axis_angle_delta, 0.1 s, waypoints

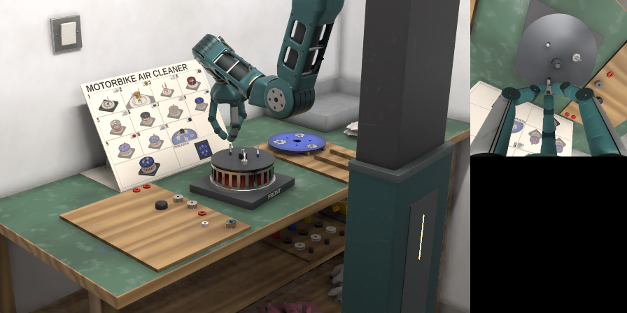R 422 -89 944, 0 0 -100, 3 100 0, 11, tips 0 -14 152, 12 7 152, -11 7 152. Base. Camera -730 1197 1541, 62 -70 -36, -75 -66 0

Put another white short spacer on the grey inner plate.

position: -0.1 0.0 -2.4; gripper: 0.0; thumb: 0.0 0.4 -0.2; index: -0.3 -0.4 -0.2; middle: 0.4 -0.4 -0.3
base: 0.0 0.0 0.0
